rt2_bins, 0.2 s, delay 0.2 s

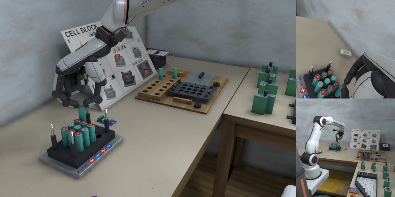R 705 42 111, -8 9 -99, 76 65 0, 2, tips 24 50 155, 26 82 157, 9 64 89, -14 61 79, -31 59 72. Base. Camera 173 497 469, 51 -74 -44, -83 -56 0

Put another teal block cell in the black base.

0 128 128 128 128 128 128 255 128 128 128 128 128 128 128 128 128 128 128 128 128 128 128 128 128 128
